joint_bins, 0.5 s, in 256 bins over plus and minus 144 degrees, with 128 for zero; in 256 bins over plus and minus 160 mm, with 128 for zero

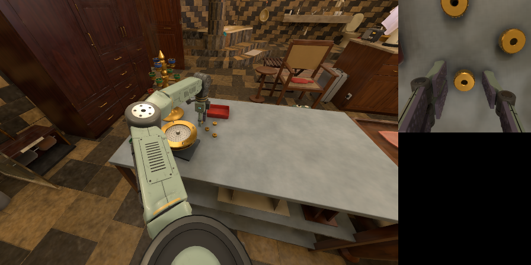R joints -29 101 97 67 77 88 -110, 859 -50 19, 0 0 -100, -95 30 1, 44. Torso joints 591. Base. Head -3 44. Camera 238 -5 524, 72 -4 -69, -5 -100 0

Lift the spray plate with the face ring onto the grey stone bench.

128 130 126 128 126 131 133 87 128 128 128 128 128 128
